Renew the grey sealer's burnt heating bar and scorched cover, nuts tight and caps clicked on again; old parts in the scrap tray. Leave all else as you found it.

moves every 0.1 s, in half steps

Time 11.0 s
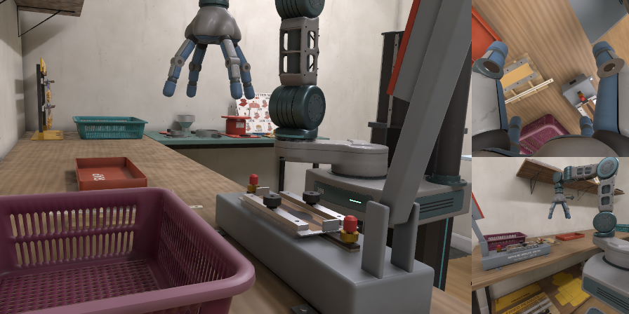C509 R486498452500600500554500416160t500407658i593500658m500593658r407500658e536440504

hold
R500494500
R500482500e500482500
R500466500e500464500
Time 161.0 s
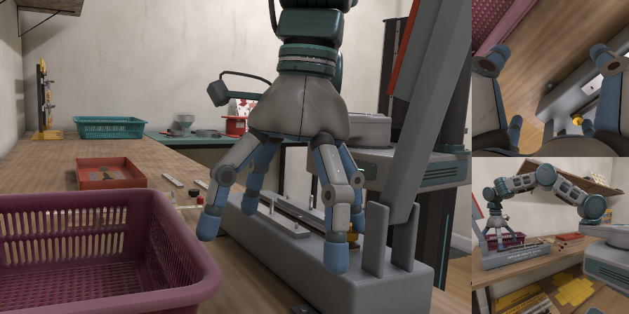C509 R512535354492600497592509539160t500411657i589500657m500596654r411500657e534453423

R510500522m500486505
R542500506
R547500476m500499501
R530500451m500503499
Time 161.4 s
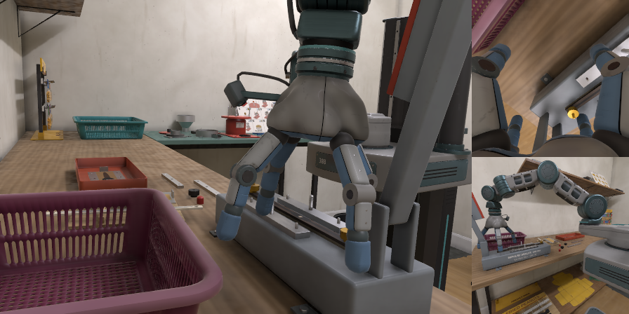C509 R518535352492600496591509540155t500411657i589500657m500586658r411500657e536451424

R501502453
R479500473
R469498500m500501500
R476500518
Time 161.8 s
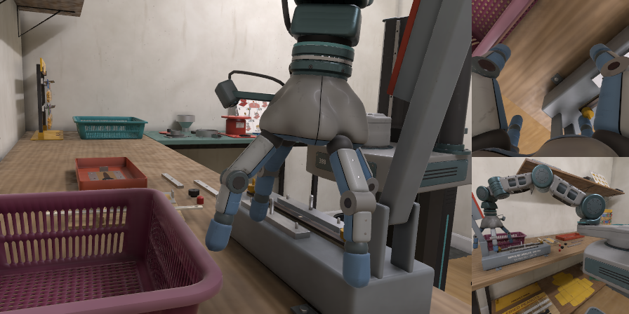C509 R515535347492600496591509540160t500411657i589500657m500590657r411500657e536455418

R481500527
R477500534m500497501
R475500534m500492503
R484500529m500488504
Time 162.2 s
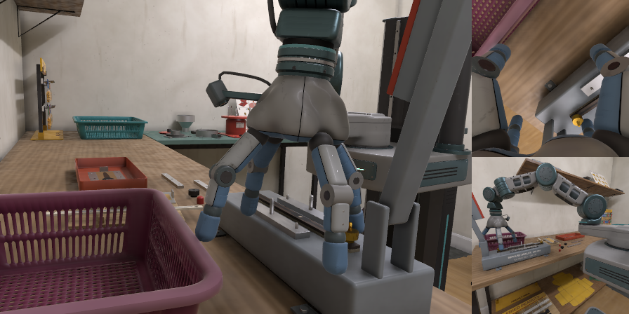C509 R512535354492600497592509539160t500411657i589500657m500596655r411500657e534452423

R512500521m500486505
R539500508m500489504
R545500476m500498501
R530500449m500503499
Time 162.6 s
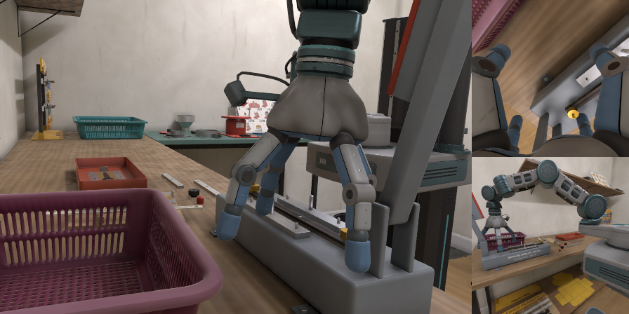C509 R518535352492600496591509540154t500411657i589500657m500585659r411500657e536451424

R501502453
R478500475
R469498502
R477500516
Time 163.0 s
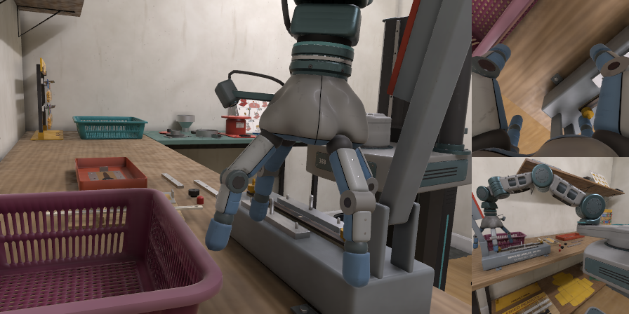C509 R515535347492600496591509540160t500411657i589500657m500590657r411500657e536455418

R481500525
R477500534e483494527
R475500536m500493502
R481502533m500488504
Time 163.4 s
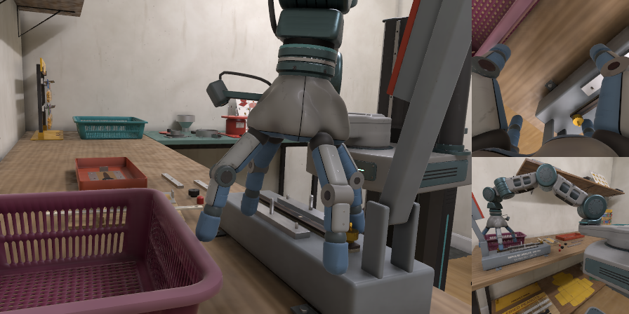C509 R512535354492600496592509539160t500411657i589500657m500596654r411500657e533453423

R512500523m500486505
R538500513m500489504
R536500505m500499501
Rm500502499
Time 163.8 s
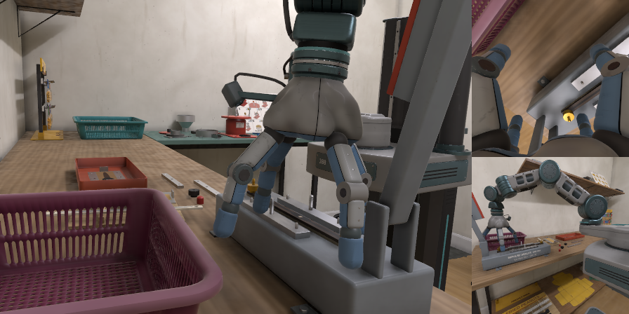C509 R517535356492600496591509540154t500411657i589500657m500585659r411500657e535450426

Rm500504499
hold
hold
hold
R512500472
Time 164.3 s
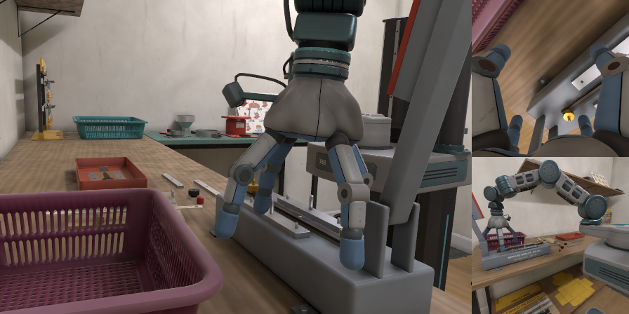C509 R517535355492600496591509540158t500411657i589500657m500589657r411500657e535450426

R518498447
R501500451
R476500477
R467500502
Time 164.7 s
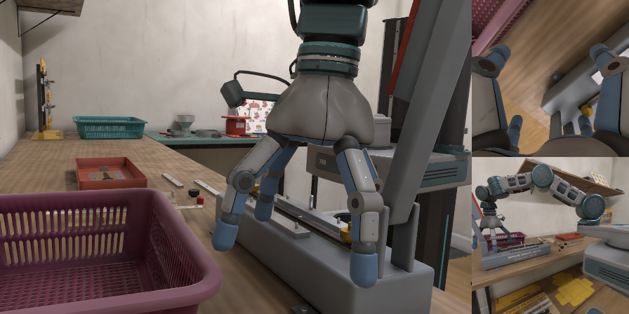C509 R516535347492600497591509540158t500411657i589500657m500589657r411500657e537455418

R477500514
R483500525
R477500534m500496501
R477500536
